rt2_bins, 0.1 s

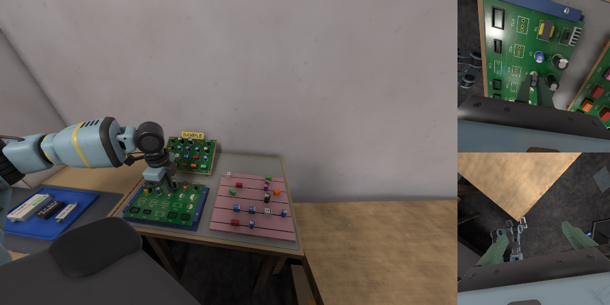R 341 -363 218, 0 0 -100, 0 -100 0, 110. L 391 423 50, 0 0 -100, 91 40 0, 14. Base. Head 32 36. Camera 196 46 472, 69 43 -59, 53 -85 0

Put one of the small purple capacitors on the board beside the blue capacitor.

0 128 128 128 128 128 128 0 128 128 127 128 128 128 238 128 128 128 128 128
